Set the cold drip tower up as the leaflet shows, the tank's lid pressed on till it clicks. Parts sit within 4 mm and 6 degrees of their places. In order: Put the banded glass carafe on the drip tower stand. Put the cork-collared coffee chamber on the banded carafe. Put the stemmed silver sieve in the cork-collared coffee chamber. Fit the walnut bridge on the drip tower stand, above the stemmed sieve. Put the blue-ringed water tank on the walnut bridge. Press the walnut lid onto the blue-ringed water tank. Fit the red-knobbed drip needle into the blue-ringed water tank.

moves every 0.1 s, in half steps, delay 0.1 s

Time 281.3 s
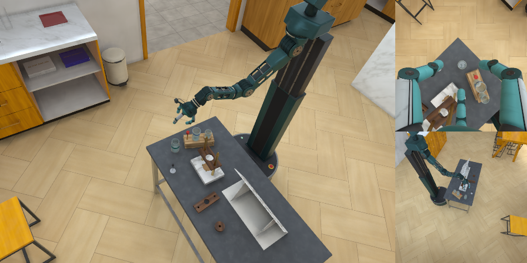C553 R503822515457590509562522575080t500451653i542524653m458524653e597785551

R500526500e501526498
R498534499e501534498
R500544500e501540498
R500552500e503542499
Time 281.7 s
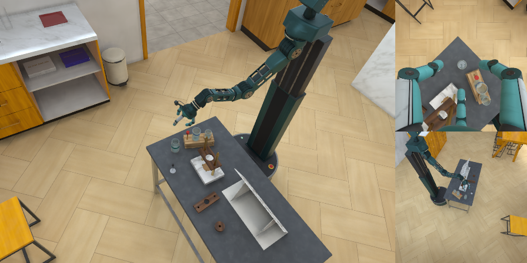C553 R503830515457590509562522575080t500451653i542524653m458524653e597792551

R500550500e503542499
R500542500e501542498
R500538500e501542498
R500540500e501542498
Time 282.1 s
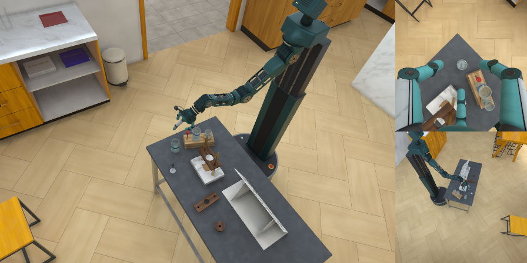C553 R503839515457590509562522575080t500451653i542524653m458524653e598802551

R500542500e501542498
R500542500e501542498
R500540500e501542498
R500540500e501542498
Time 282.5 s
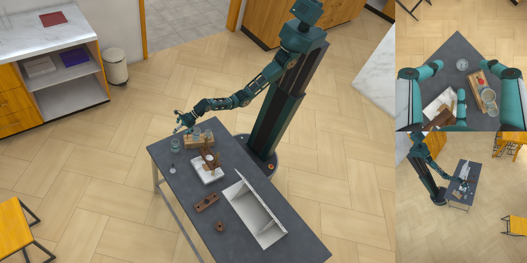C553 R503848515457590509562522575080t500451653i542524653m458524653e598811551

R500542500e501542498
R500542500e501542498
R500542500e501542498
R500542500e501542498
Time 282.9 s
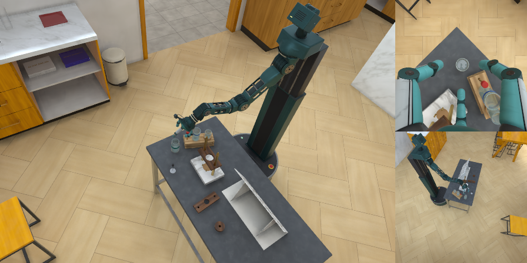C553 R503858515457590509562522575080t500451653i542524653m458524653e598820551

R500540500e501542498
R500540500e501542498
R500540500e501542498
R500542500e501542498
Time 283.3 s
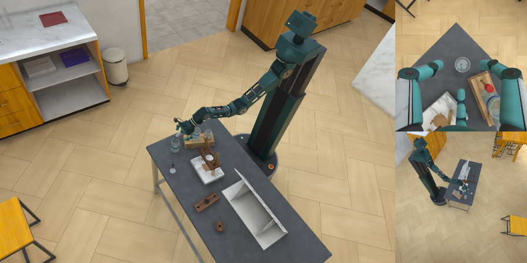C553 R503868515457590509562522575080t500451653i542524653m458524653e598829551

R500542500e501542498
R500540500e501542498
R500532500e501542498
R500522500e501532498
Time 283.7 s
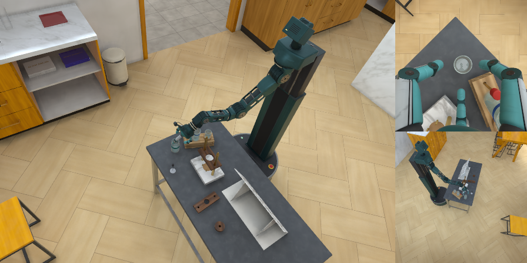C553 R503876515457590509562522575080t500451653i542524653m458524653e597839551

R502512501e501518498
hold
hold
R500502500
